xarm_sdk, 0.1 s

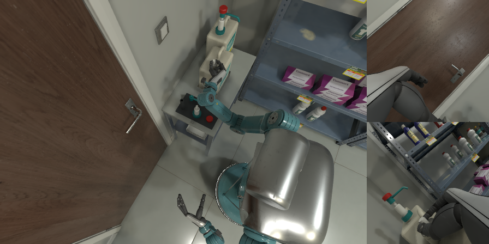R 485 -508 277, 57 -82 -8, -82 -57 -2, 3, tips 16 35 125, 16 60 125, 7 45 63. L 377 161 121, 36 -93 7, -92 -36 -12, 96, tips 15 12 123, 21 -106 124, 4 -106 125. Base. Camera 362 143 1131, 18 -31 -93, -94 -35 -6
right.set_servo_cartesian([485.1, -507.7, 276.7, -164.7, -85.3, -70.2])
right.set_gripper_position(28)
right.move_thumb(16.2, 34.6, 124.6)
right.move_index(16.0, 60.3, 125.4)
right.move_middle(6.8, 45.1, 62.5)
left.set_servo_cartesian([376.8, 160.8, 120.8, -59.9, -81.9, 171.0])
left.set_gripper_position(850)
left.move_thumb(15.2, 11.9, 123.1)
left.move_index(21.2, -105.6, 124.3)
left.move_middle(4.1, -106.2, 125.3)
base.move(0.0, 0.0, 0.0)

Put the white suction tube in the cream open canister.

right.set_servo_cartesian([485.3, -507.6, 275.9, -165.0, -85.1, -69.8])
right.set_gripper_position(37)
right.move_thumb(16.5, 33.9, 124.5)
right.move_index(16.4, 61.0, 125.4)
right.move_middle(6.8, 45.1, 62.4)
left.set_servo_cartesian([376.7, 160.6, 120.6, -59.9, -81.9, 171.0])
